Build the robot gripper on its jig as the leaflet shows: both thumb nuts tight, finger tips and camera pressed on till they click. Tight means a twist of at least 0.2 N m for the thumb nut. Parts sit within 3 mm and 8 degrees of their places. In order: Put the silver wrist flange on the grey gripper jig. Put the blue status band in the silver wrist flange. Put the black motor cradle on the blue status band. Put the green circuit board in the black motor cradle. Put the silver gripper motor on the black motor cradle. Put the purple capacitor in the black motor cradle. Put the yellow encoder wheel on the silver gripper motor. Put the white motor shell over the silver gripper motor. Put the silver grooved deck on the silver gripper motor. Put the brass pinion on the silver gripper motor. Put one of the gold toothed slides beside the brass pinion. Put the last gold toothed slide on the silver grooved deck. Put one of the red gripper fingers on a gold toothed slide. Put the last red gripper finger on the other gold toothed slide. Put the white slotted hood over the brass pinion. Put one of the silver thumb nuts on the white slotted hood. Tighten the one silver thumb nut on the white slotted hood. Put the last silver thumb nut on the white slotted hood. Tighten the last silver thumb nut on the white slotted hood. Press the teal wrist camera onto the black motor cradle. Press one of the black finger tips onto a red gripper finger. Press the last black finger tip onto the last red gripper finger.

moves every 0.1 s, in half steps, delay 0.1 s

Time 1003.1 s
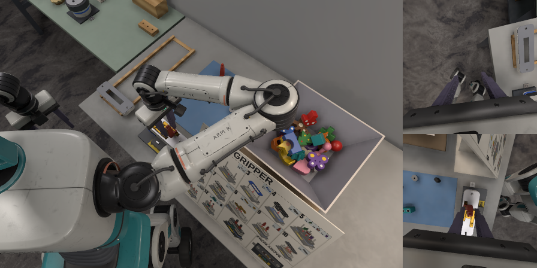C565 R458695346500600499432500427029e528618320 L364698348500600500573500568070e294606339

R500462500500500500506
R503442509500498500500
R509434524500496500500
R521462553500490500500
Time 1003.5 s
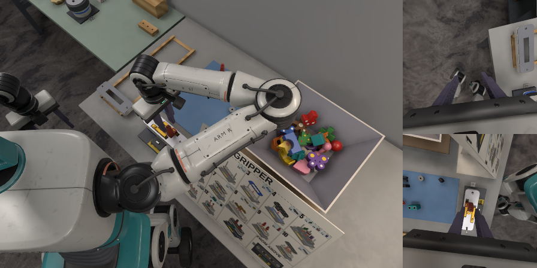C565 R459685347500600500433500426029e528616319 L364698348500600500573500568070e294606339

R530500581500484500500e494498511
R537518594500482500500e490500518
R541520595500482500500
R546520593500482500500
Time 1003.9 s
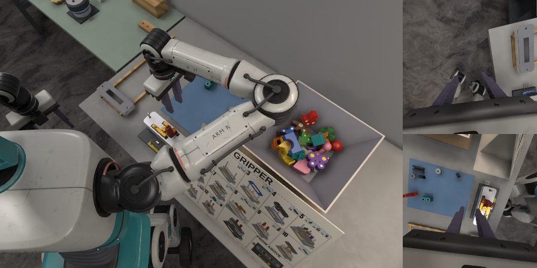C565 R466685368500600499443499418035e526615322 L364698348500600500573500568070e294606339

R551520590503482499500
R556520588503482499500
R559520584502482501500
R561520583502482501500
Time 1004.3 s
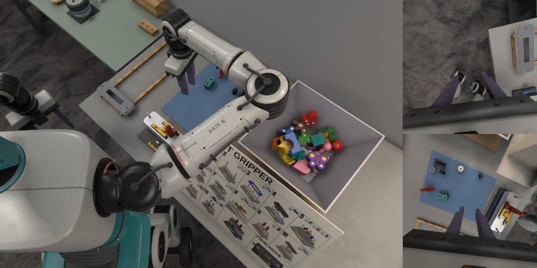C565 R476689385499600499453498412035e524617326 L364698348500600500573500568070e294606339

R564520582503482499500e481504527
R564520582503482499500e475502532
R564520582503482499500
R564520582503482499500
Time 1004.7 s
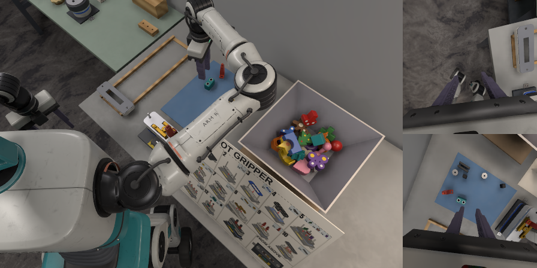C565 R492693405499600499468498405035e517619335 L364699348500600500573500568070e294607339

R564520582503482499500
R558528574503484497500
R546534559503488497500
R527536534503492499500
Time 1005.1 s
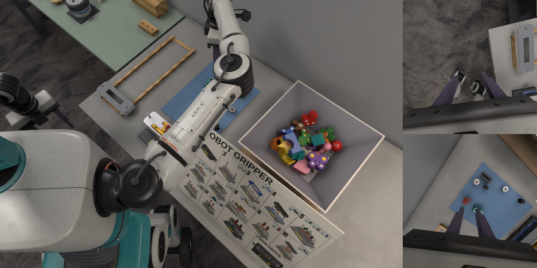C565 R503699420499600499479499402035e505625346 L364698348500600500573500568070e294606339

R510532514
R503520503
hold
hold
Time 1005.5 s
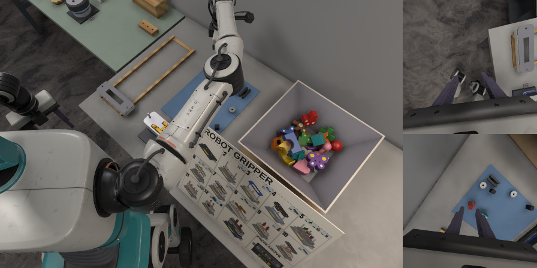C565 R505703422499600500480499402035e504627348 L364698348500600500573500568070e294606339

R500502500
hold
hold
hold
R503514499501502498500
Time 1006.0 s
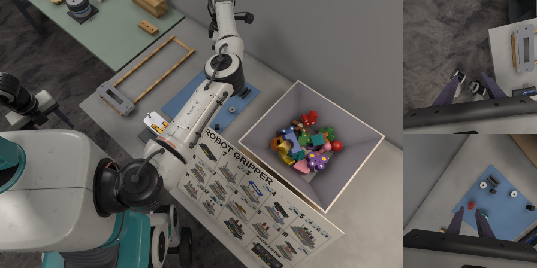C565 R505704422499600500480500402035e504627348 L364698348500600500573500568070e294607339

R504528499
R504538499
R500542500
R498536499
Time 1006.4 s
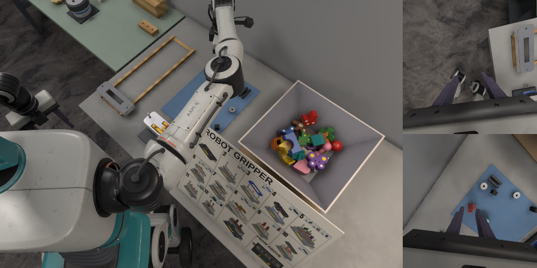C565 R506710422500600500479500402035e503631348 L364698348500600500573500568070e294607339

R499522502
R500510500
R500504500
hold
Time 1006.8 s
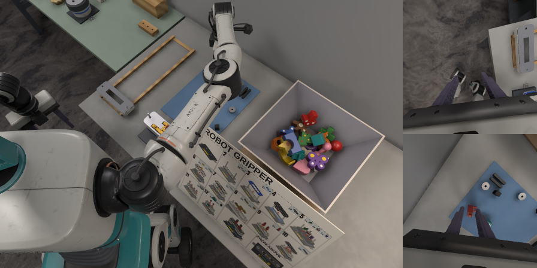C565 R505714422500600500480500402035e503633348 L364698348500600500573500568070e294607339

R500500500500500500465
hold
hold
hold
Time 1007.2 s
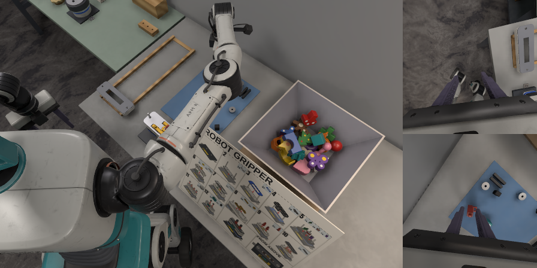C565 R505715422500600500480500402025e503633348 L364698348500600500573500568070e294607339

hold
hold
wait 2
R500482500
R499462497
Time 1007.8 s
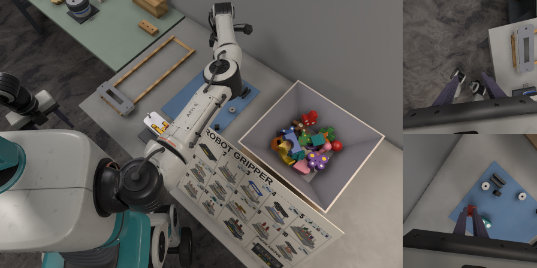C565 R505713422500600500480500402016e503632348 L364698348500600500573500568070e294607339

R489448488500504500500
R478446476500506500500
R469456465498508499500
R462472456497510501500
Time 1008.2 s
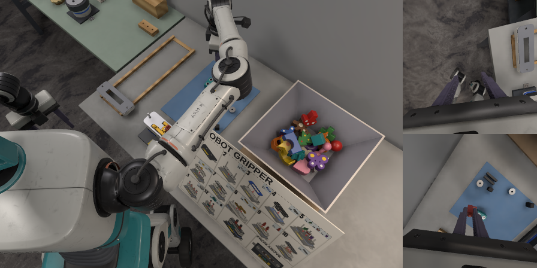C565 R502703418501600501476501403016e508627345 L364698348500600500573500568070e294607339

R458482455499510502500
R458484455499510502500
R457484452497512501500e520482477
R457486452497512501500
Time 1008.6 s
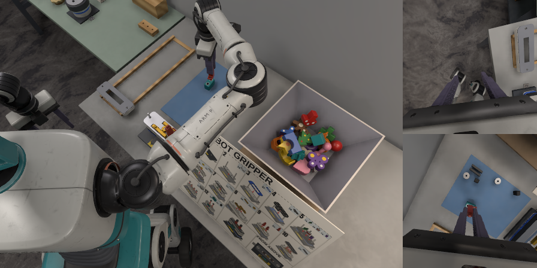C565 R492699407500600500467500405016e517621336 L364699348500600500573500568070e294607338

R459486453500512500500
R459484453500512500500
R457486452497510501500
R456486454497510501500
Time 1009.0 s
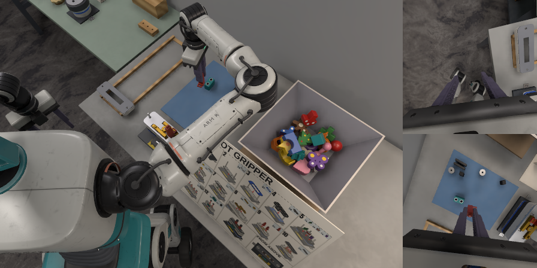C565 R484696397501600501460501408016e520620332 L364698348500600500573500568070e294607338

R458486455497510501500
R458484455499510502500
R457484452499512502500
R457486452498512499500
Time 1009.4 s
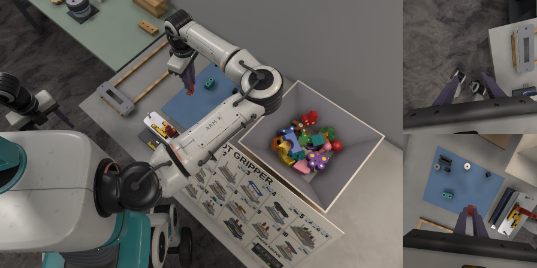C565 R473692386500600500452500413016e522618329 L364698348500600500573500568070e294607338

R458486455498510499500
R458486455499510502500e501488496
R459486453499512502500e499482497
R457486452500512500500e497488501
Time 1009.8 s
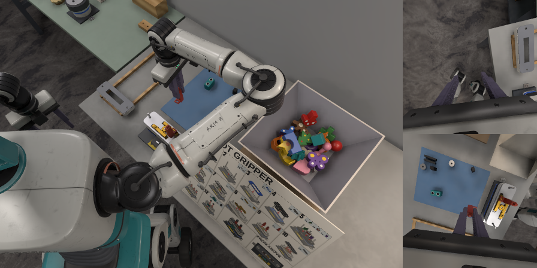C565 R465689376500600500445500416016e523616328 L364698348500600500573500568070e294607338

R456486454498510499500e494490506
R458486455497510501500
R459486453499512502500
R459486453500512500500
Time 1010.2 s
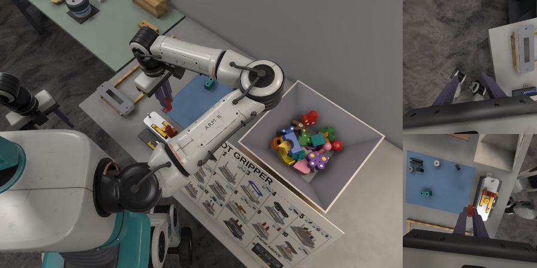C565 R455686365500600500437500422016e521613329 L364699348500600500573500568070e294607339

R458494455498510499500
R462504460497508501500
R476518475499506502500
R492524491
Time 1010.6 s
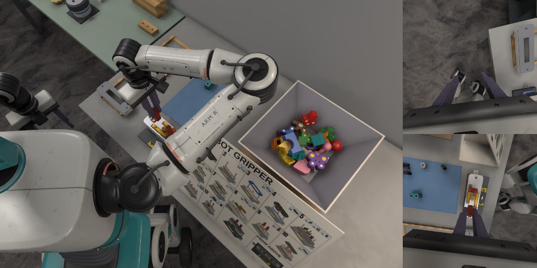C565 R447687356500600500432500427016e518612332 L364698348500600500573500568070e294607339

R501518498
hold
R500502500
hold
R500502500
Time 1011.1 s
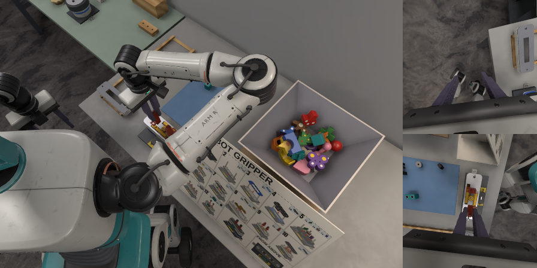C565 R447689356500600500432500427016e518613333 L364698348500600500573500568070e294607339

hold
hold
hold
R500506500
R501514498
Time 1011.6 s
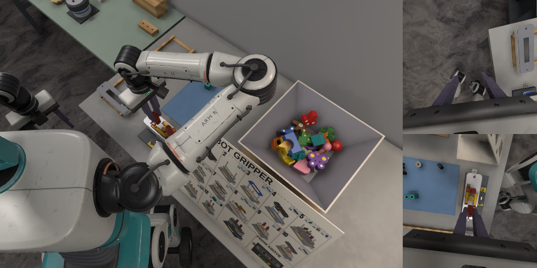C565 R447690356500600500432500427016e518614333 L364698348500600500573500568070e294607339

R501516498
R502514501
R500512500
R500512500
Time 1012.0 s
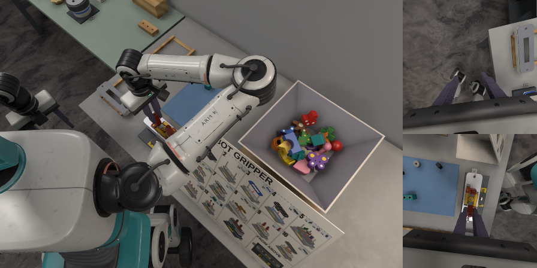C565 R448693356500600500432500427016e518615333 L364698348500600500573500568070e294607339

R500512500
R500512500
hold
hold
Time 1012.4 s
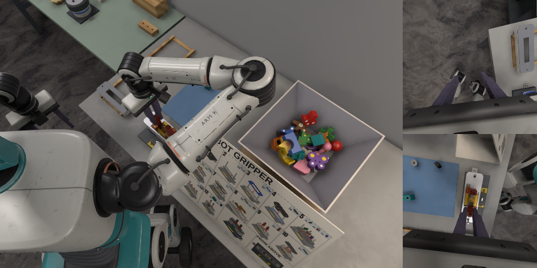C565 R448695356500600500432500427016e518616333 L364698348500600500573500568070e294607339

R500502500500500500513
R500500500
hold
hold
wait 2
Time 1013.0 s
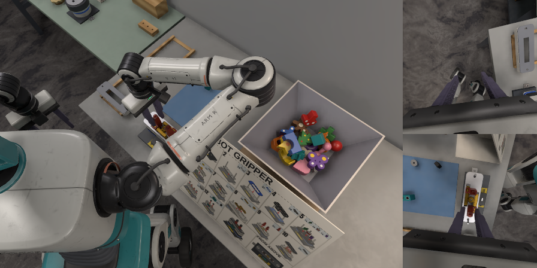C565 R448695356500600500432500427029e518616334 L364698348500600500573500568070e294607339

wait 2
R500482500
R499460502500500500540e500476494
R494436504500500500540
R484428511500500500540
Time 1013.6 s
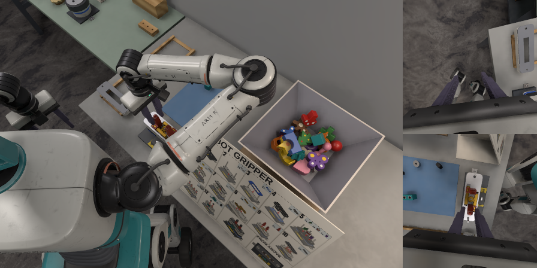C565 R447689356500600500432500427029e518612333 L364698348500600500573500568070e294607338

R458464533500498500540
R434510554500498500528
R423538563
R423546561
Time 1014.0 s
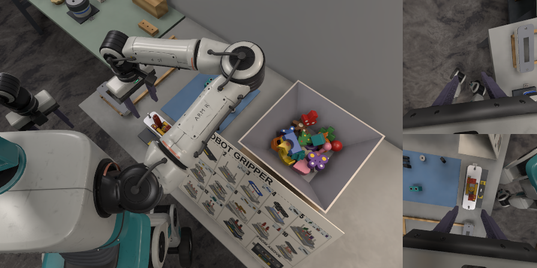C565 R437684365500600500433500426069e506610344 L364698348500600500573500568070e294607339

R426546560e419514556
R425546562
R423548561
R425548562
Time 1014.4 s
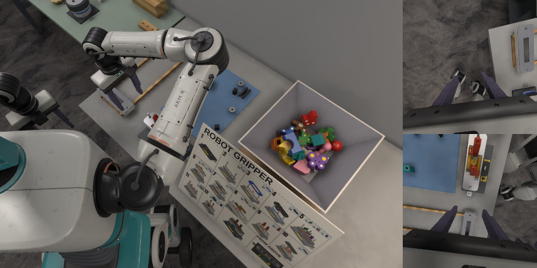C565 R420694378500600499433500426076e487614355 L364698348500600500573500568070e294606339

R425548562
R425548562
R433550556502498501500
R445552545
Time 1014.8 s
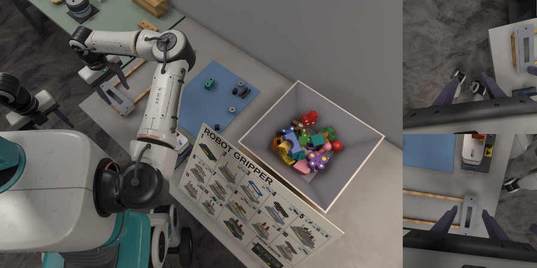C565 R403704391500600499433499426076e467623360 L364698348500600500573500568070e294606339

R468548527
R490538511
R501520503
R500508500
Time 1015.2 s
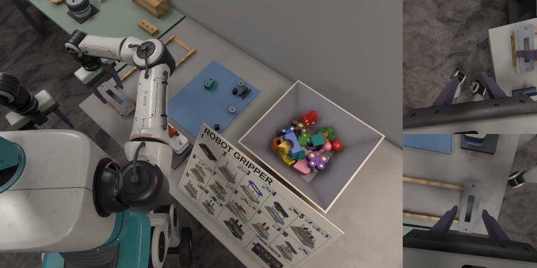C565 R397713395500600499433500426076e461628360 L364698348500600500573500568070e294607339

hold
R500502500
hold
hold
hold
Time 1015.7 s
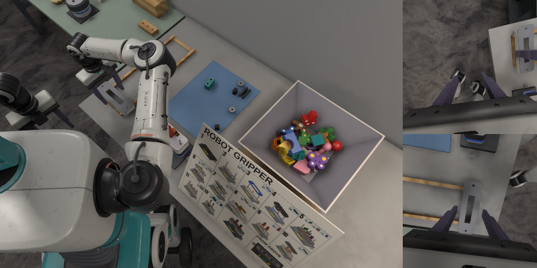C565 R397714395500600500433500426076e461628360 L364698348500600500573500568070e294607339

R501514503500502500500
R501528503
R501530503500502500500
R500524500
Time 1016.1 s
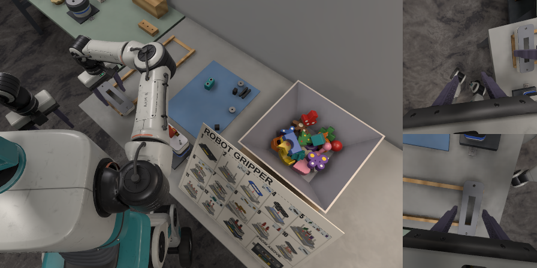C565 R398719396500600500432500426076e461631360 L364698348500600500573500568070e294607339

R500512500
R500504500
hold
R500500500500500500460
R500500500500500500460
R500500500500500500460
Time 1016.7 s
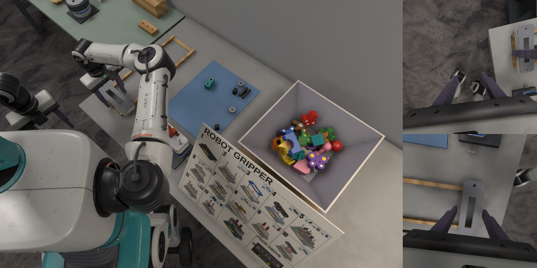C565 R398720396500600500432500427076e460632360 L364698348500600500573500568070e294607339

hold
R500500500500500500460
R500500500500500500490
R500500500500500500490
R500500500500500500490
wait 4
R501482498
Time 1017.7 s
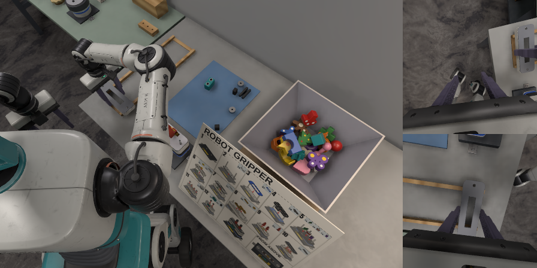C565 R398720396500600500432500427058e460632360 L364698348500600500573500568070e294607339

R503462497
R517440487
R535426471
R546420462
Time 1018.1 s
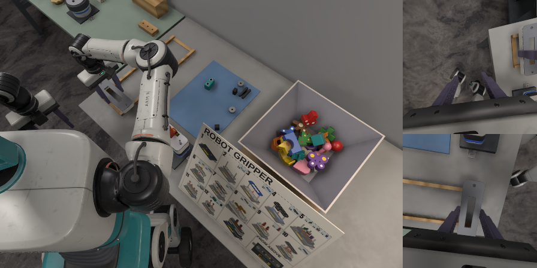C565 R400711394500600500432500427058e468624360 L364698348500600500573500568070e294607339

R550418457e566444484
R552418456e564444479
R554420457
R555422455
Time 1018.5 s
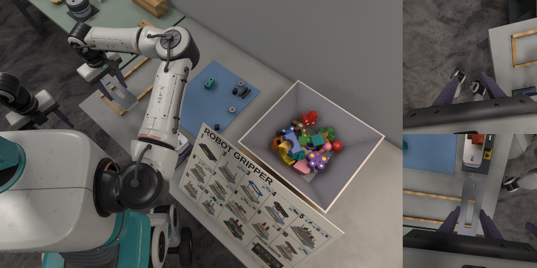C565 R411693385500600501432500427058e483613356 L364699348500600500573500568070e294607338

R558424452
R564434447
R570448441
R575466436
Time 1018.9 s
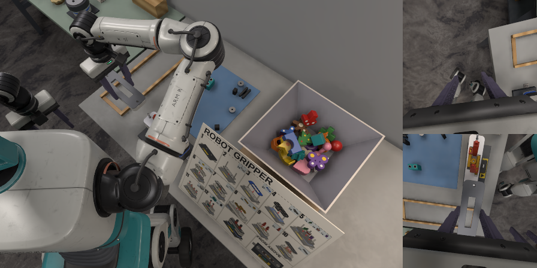C565 R425678374500600501432500427058e498606347 L364698348500600500573500568070e294607338

R579484433
R580500434e577506437
R580512434e575514432
R572522439e568524434
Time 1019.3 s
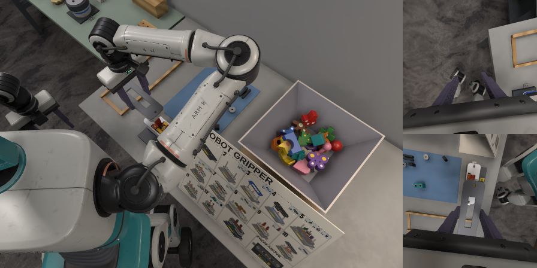C565 R442675360499600501432500427058e516607333 L364698348500600500573500568070e294607338

R561528448e555528442
R535530469e529522468
R512530489e511516491
R503518499e499506502
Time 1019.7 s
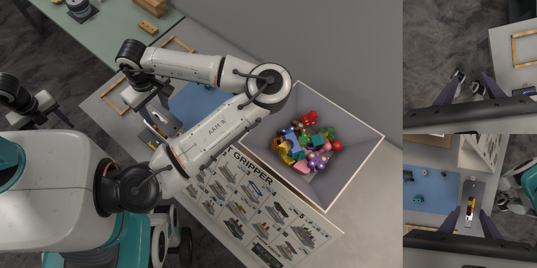C565 R453681351500600500432500427058e524613325 L364698348500600500573500568070e294607338

R499506502
hold
hold
R500502500
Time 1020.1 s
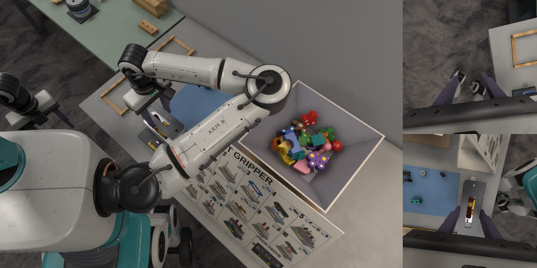C565 R453683351500600500432500427058e524613326 L364698348500600500573500568070e294606339

hold
hold
hold
R501510498
R499522497
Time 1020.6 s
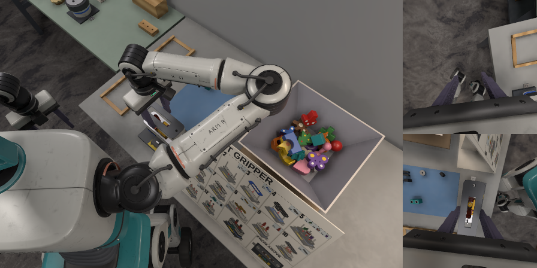C565 R453683351500600500432500427058e524613325 L364698348500600500573500568070e294606339

R498534499
R500538500
R500530500
R500520500
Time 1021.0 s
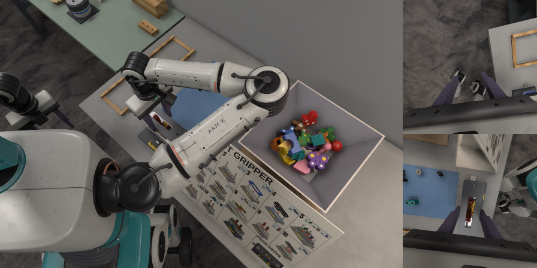C565 R453691350500600500432500427058e524616327 L364698348500600500573500568070e294606339

R500514500
R500514500
R500516500
R500516500
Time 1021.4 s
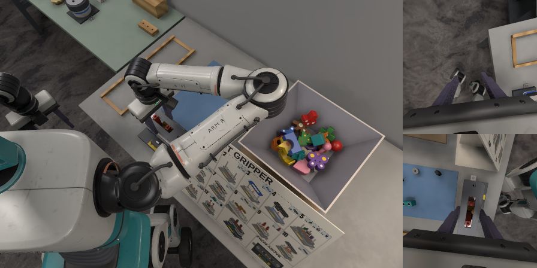C565 R453695350500600500432500427058e524618327 L364698348500600500573500568070e294606339

R500518500
R500520500
R500524500
R500528500
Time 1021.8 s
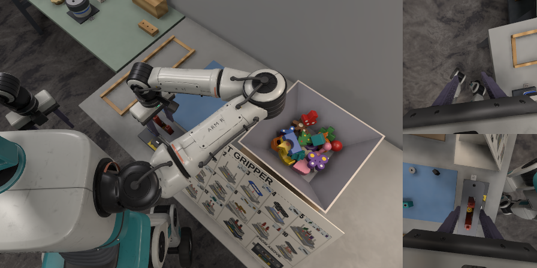C565 R453699351500600500432500427058e523620328 L364698348500600500573500568070e294606339

R500522500
R500514500
hold
hold
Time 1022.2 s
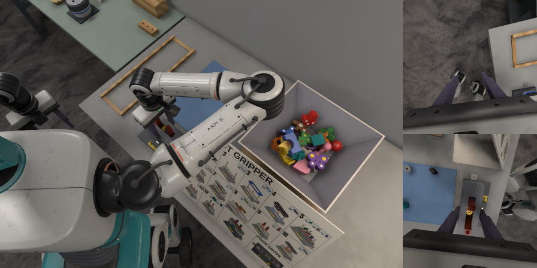C565 R453703351500600500432500427058e523621328 L364698348500600500573500568070e294606339

R500502500500500500512
R500500500
hold
hold
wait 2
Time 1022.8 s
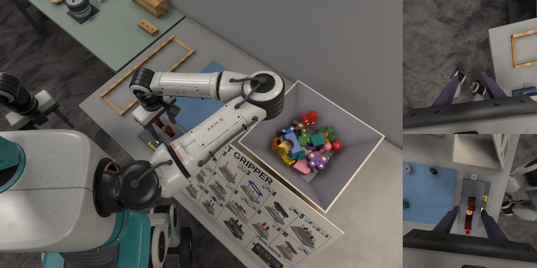C565 R453703351500600500432500427070e523621328 L364698348500600500573500568070e294607339

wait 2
R500482500e504486495
R502460501e502478492
R504434501e504470487
R511418506500498500466
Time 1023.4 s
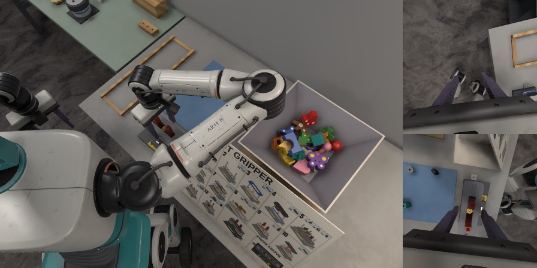C565 R453697351500600500432500427070e524617327 L364698348500600500573500568070e294607338

R534424517
R561444532498496499500
R581476541498494499500
R590504548500494500500
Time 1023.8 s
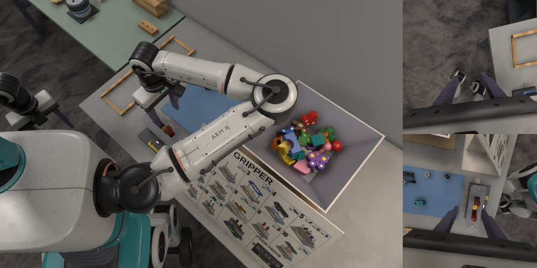C565 R463682356499600500434499425064e529616317 L364698348500600500573500568070e294607338

R590520552501494498500
R586524558501494498500
R583524563501494498500
R580524566503494499500e499502502
